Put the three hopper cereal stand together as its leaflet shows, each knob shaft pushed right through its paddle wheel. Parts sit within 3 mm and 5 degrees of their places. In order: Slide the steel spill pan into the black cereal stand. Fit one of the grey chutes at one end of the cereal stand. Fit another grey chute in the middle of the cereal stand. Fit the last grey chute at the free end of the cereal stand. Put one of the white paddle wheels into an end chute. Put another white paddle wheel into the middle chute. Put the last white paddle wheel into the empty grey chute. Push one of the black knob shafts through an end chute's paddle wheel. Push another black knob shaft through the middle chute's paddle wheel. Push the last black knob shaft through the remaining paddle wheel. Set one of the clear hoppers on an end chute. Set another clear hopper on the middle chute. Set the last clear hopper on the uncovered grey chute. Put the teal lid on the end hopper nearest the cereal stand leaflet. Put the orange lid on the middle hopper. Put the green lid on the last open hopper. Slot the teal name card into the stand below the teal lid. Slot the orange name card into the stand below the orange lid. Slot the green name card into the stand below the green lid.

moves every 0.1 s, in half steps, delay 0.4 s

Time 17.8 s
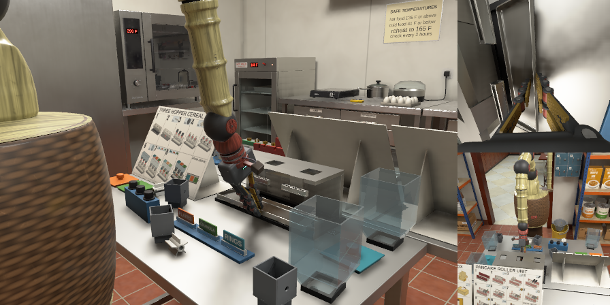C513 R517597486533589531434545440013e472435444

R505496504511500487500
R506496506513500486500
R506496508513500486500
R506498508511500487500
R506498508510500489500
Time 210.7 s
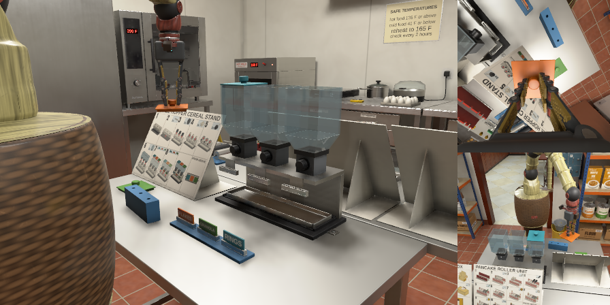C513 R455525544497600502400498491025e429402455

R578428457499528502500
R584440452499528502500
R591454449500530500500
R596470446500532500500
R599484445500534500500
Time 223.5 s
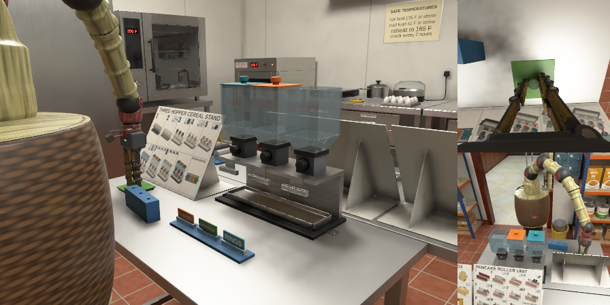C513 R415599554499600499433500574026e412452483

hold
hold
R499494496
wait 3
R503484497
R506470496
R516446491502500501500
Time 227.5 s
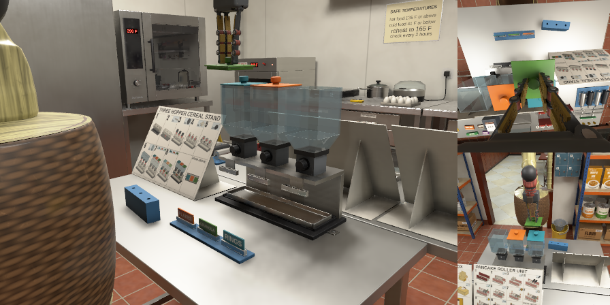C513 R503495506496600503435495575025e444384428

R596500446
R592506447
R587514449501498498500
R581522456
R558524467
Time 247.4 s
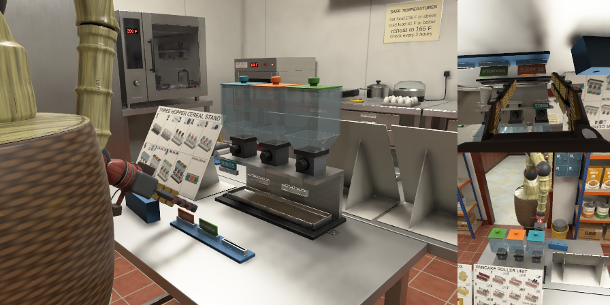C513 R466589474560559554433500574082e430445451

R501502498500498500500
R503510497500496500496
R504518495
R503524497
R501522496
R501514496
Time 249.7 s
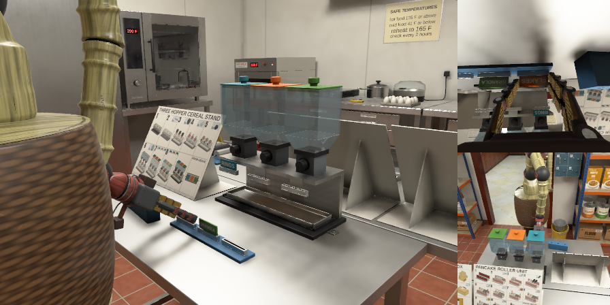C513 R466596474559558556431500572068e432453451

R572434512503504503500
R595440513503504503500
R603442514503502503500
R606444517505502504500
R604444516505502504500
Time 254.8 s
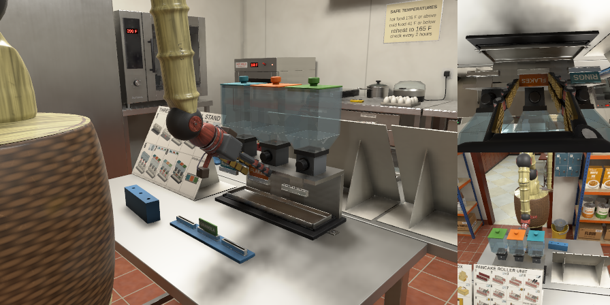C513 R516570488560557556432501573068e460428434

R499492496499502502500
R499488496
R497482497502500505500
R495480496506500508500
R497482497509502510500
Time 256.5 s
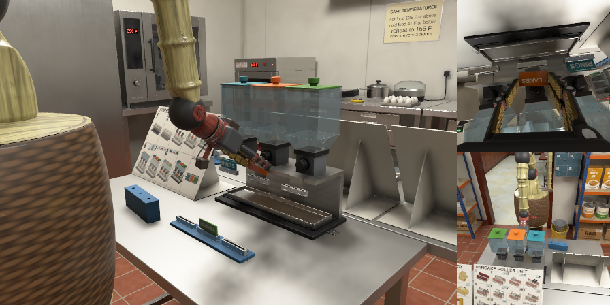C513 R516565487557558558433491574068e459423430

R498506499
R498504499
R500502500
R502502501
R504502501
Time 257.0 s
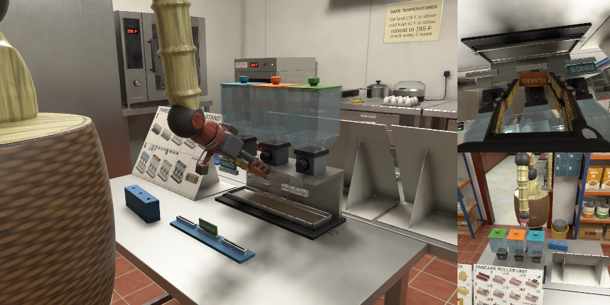C513 R516568487558556559433491574068e460426432

R503502503
R502502501
R501496498
R502496494
R502496494
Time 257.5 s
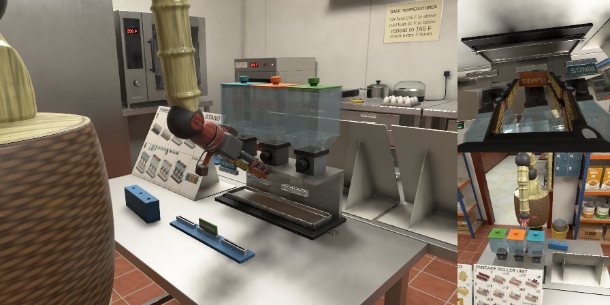C513 R516568488558556559433492574068e460427432

R502498494499500497500
R501498496495500496500
R498500499494500494500
R497502501492500491500
R497504501494500494500
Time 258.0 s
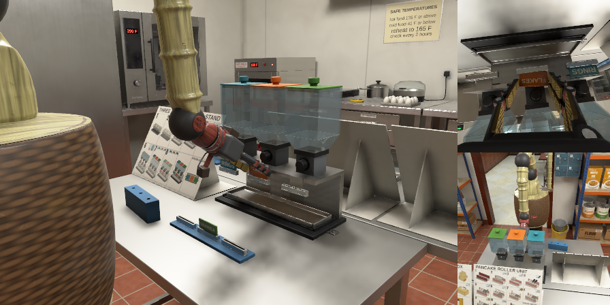C513 R517569487558556559433491574068e461428432

R497504501495500496500
R498504499
R498504499
hold
R500502500500502500500
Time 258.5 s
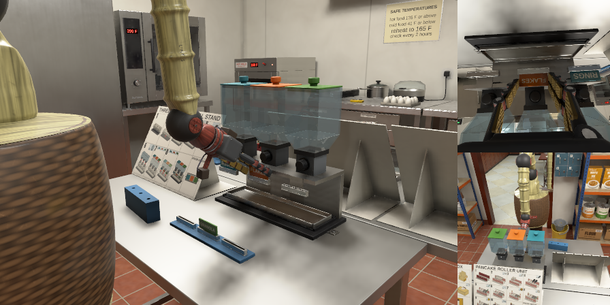C513 R516570487560556556432499574068e460429434

hold
hold
R500498500500500500500
hold
hold
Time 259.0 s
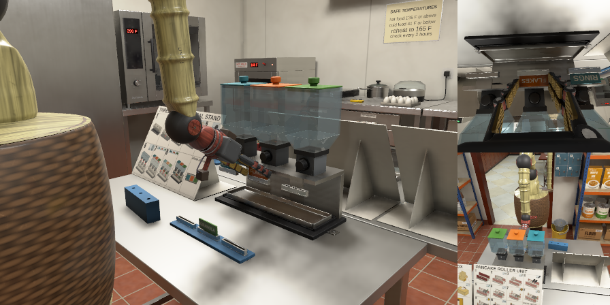C513 R516571488561556556432500574068e460430434

hold
R499496497
hold
hold
hold
R499496497500500500511
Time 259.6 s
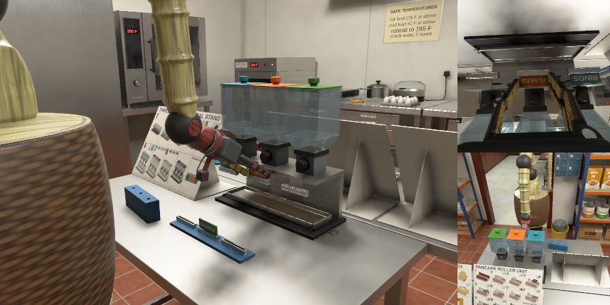C513 R516571488561556557432499573068e460430434

hold
hold
hold
hold
hold
hold
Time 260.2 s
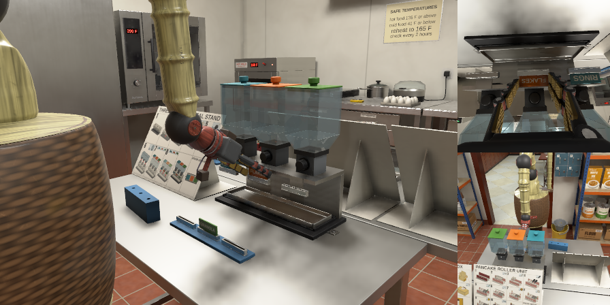C513 R516571488561556557432500573069e460430434

hold
R492496493
R484492486498502499503
R471490473497502501500
R458494461497502503500
R442512447494500506500
R431532436490498511500
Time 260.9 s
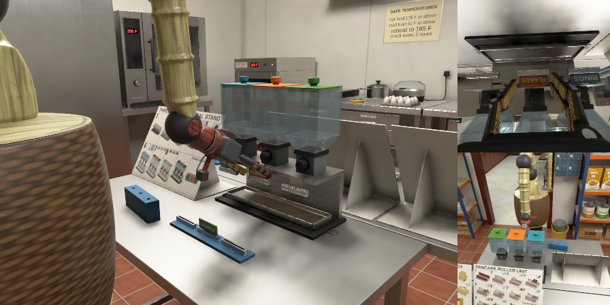C513 R516571487561556557432500573080e460429434

R426546431487498513500
R425552428487500514500
R421556427487500514500
R426552433487498514500
R441540444490498511500
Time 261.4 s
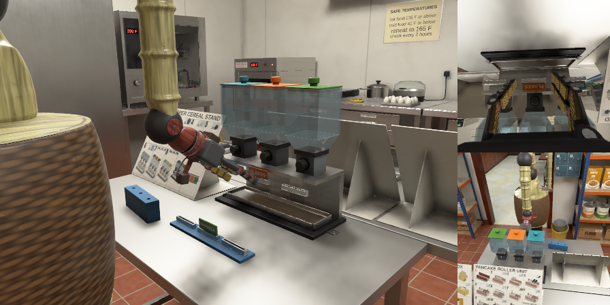C513 R503573476558561553432500574083e456427432

R460526461493500508500
R480512478496500505500
R494502494
hold
hold
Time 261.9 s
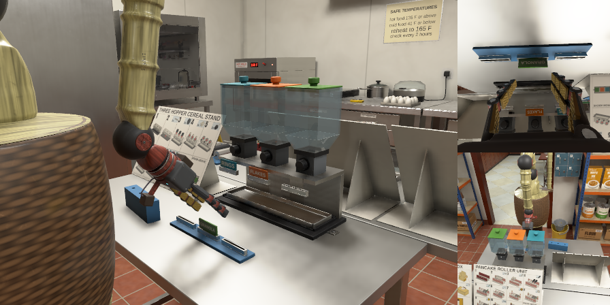C513 R485587459550573546432500573083e456432432

R499504497
R499510497500500500496
R499520496
R499526497
R497524497
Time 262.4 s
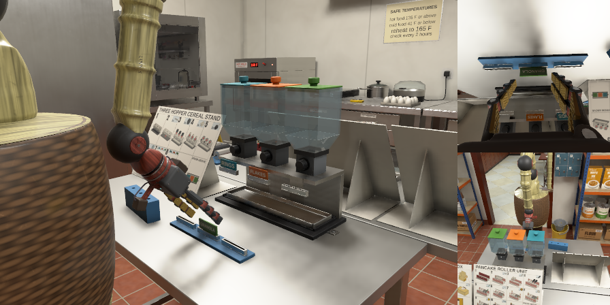C513 R482588457548575545432500573083e456432432

R499514497
R499504497
hold
hold
R499498497500502500481
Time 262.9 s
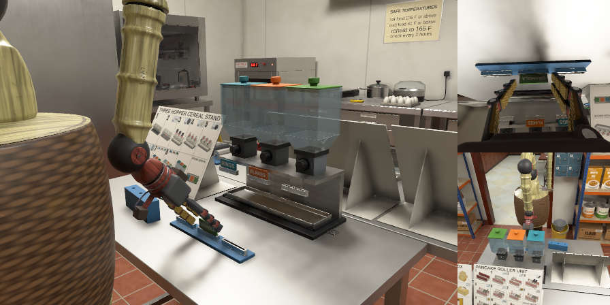C513 R482594457548575545432500573081e458438434

hold
hold
hold
hold
hold
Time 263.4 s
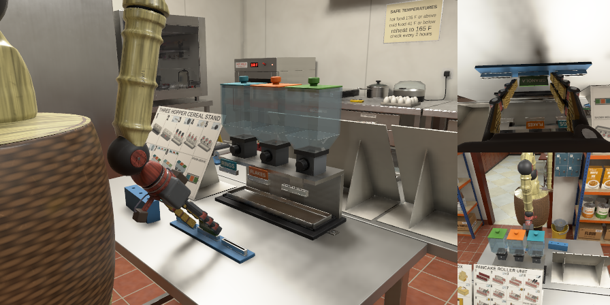C513 R482595456548575545432500573075e458439434

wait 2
R499486497
R501474498
R504456499
R513446498
R538442500501502503500
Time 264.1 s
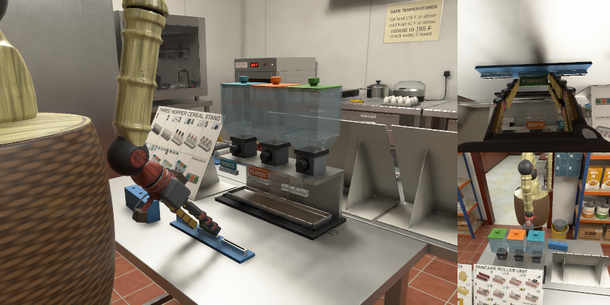C513 R482595456549575544432500574068e458439434

R563446502503502503500
R585448504503502503500
R594450502503502503500
R600450504503502503500
R599450502503502503500
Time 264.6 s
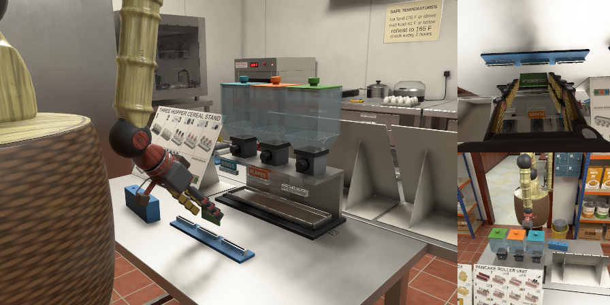C513 R485585456548576544433500574068e457428430

R596450503503502503500
R595450505504500501500
R590456508504500501500
R583464511504498501500
R566478518
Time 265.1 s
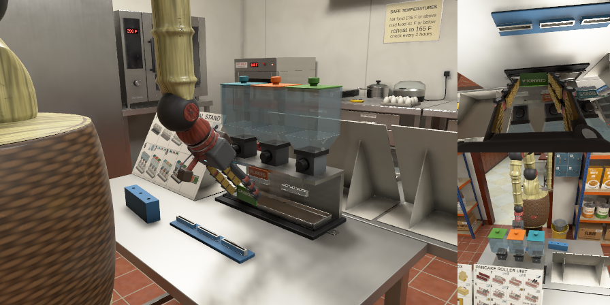C513 R509572458546576546433495575068e465416418

R549494523503500499500
R528502522
R515502518
R506498508
hold
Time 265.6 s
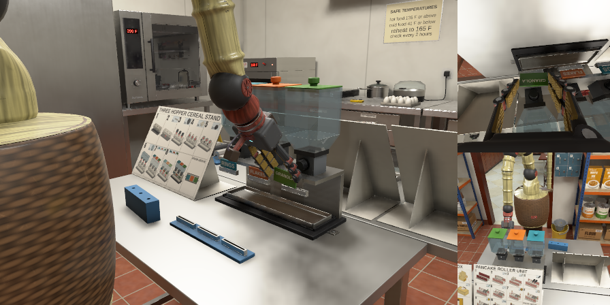C513 R532563461544575549433491574068e472412412

hold
hold
hold
hold
hold
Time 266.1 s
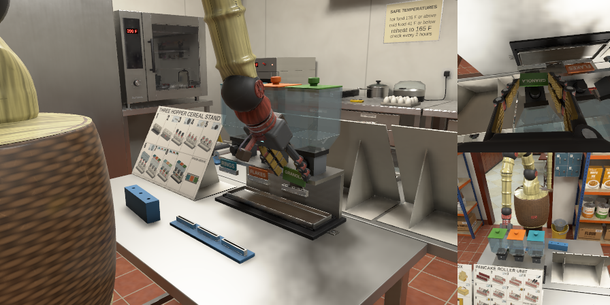C513 R537564464545575549433491574068e474414414

R496496501
hold
hold
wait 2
R498500499499498502500
R496504499
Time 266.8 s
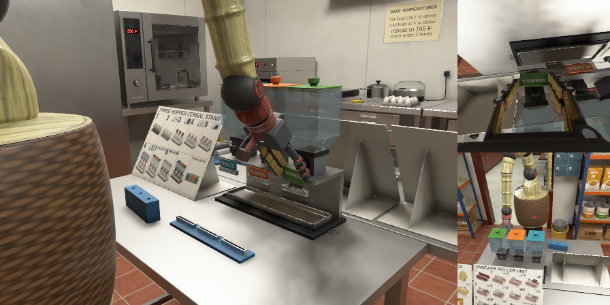C513 R537564464545575549433491574068e474414414

R496508499
R496508499
R498506499
hold
R499500502
R501500503
hold
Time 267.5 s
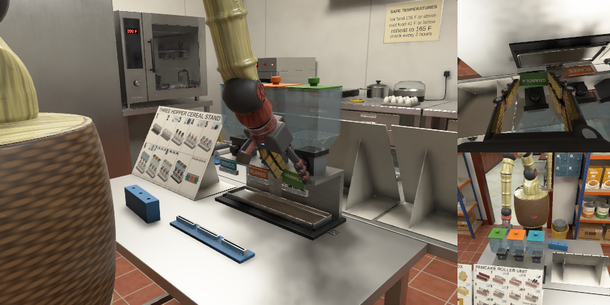C513 R537567464543575549433491573068e475415415

R501500503500500500500
hold
R499498497
R498496495
R498498495499500497500
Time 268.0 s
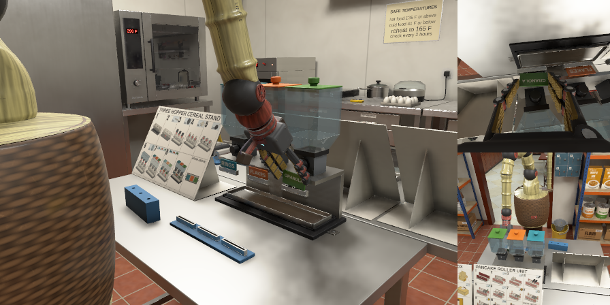C513 R537567465544575549433491574068e475416415

R499498496497500497500
R498498499494500494500
R496500501492500493500
R495502502492500493500
R496504501493500496500
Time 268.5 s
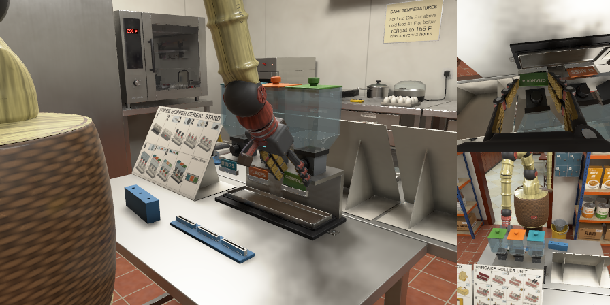C513 R538568464544575549433492574068e475417415

R496504501
R496504501
hold
hold
R497502501
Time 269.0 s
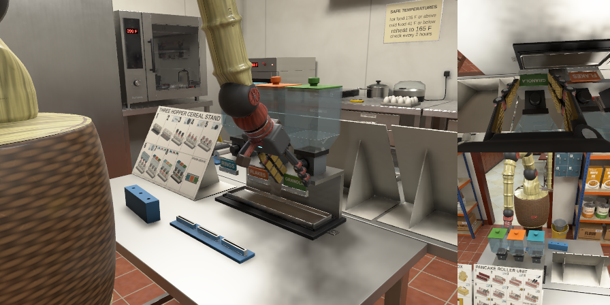C513 R537569465548576544432500574068e473418417

hold
hold
R498496499500500500500
hold
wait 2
R496496499
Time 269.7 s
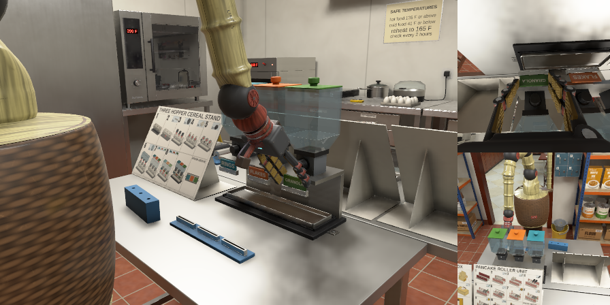C513 R537569465548576545432499574068e473418417

hold
hold
hold
R496496499500500500511
hold
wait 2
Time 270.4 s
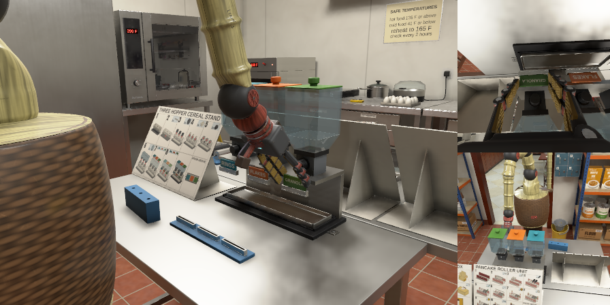C513 R537569465548576545432499574068e473418417

hold
hold
hold
hold
R492496493
R483494488499500497500
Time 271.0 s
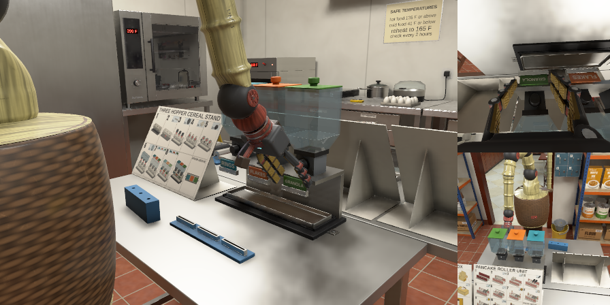C513 R537569465548576545432499574080e473418417

R467486480
R453474478499500497540
R432460483502500494540
R417448495504502493540
R405442506507502492540
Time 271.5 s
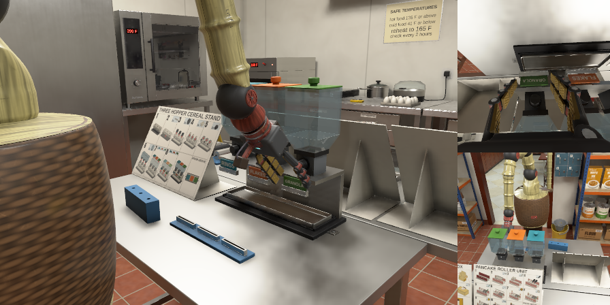C513 R536569463548576544433500574080e472417417

R401438511507500492540
R401438511509498492540
R408440511509498492540
R425454508508498494536
R449468506506498496500
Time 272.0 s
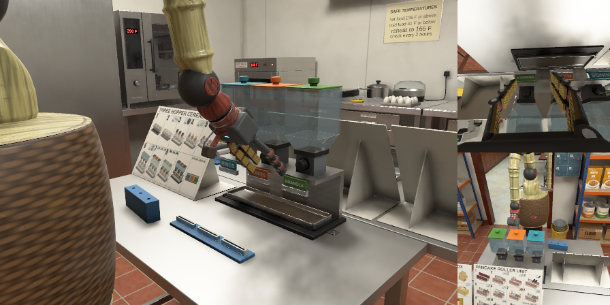C513 R518559461552572545433501575082e459408415

R475482504
hold
hold
hold
hold
